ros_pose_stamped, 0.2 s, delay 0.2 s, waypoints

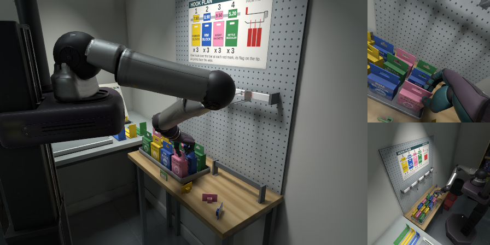R 430 260 136, 5 22 -97, 97 23 10, 16, tips 15 31 124, 24 62 125, 6 62 125, -10 40 66, -21 39 59. Base. Camera 84 -668 606, 34 89 -31, 93 -35 0
pose: {position: {x: 0.4302, y: 0.2597, z: 0.1360}, orientation: {x: -0.610, y: -0.784, z: -0.103, w: 0.050}}
gripper: {position: 0.0160}
thumb: {thumb_x: 0.0152, thumb_y: 0.0311, thumb_z: 0.1242}
index: {index_x: 0.0239, index_y: 0.0618, index_z: 0.1251}
middle: {middle_x: 0.0061, middle_y: 0.0625, middle_z: 0.1253}
ring: {ring_x: -0.0098, ring_y: 0.0403, ring_z: 0.0661}
little: {little_x: -0.0212, little_y: 0.0391, little_z: 0.0595}
base: {forward: 0.0000, left: 0.0000, turn_left: 0.000}

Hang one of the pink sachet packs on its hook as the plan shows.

pose: {position: {x: 0.4305, y: 0.2595, z: 0.1371}, orientation: {x: -0.614, y: -0.781, z: -0.104, w: 0.049}}
gripper: {position: 0.0058}
thumb: {thumb_x: 0.0153, thumb_y: 0.0366, thumb_z: 0.1242}
index: {index_x: 0.0240, index_y: 0.0557, index_z: 0.1252}
middle: {middle_x: 0.0061, middle_y: 0.0554, middle_z: 0.1254}
ring: {ring_x: -0.0098, ring_y: 0.0405, ring_z: 0.0661}
little: {little_x: -0.0210, little_y: 0.0390, little_z: 0.0594}
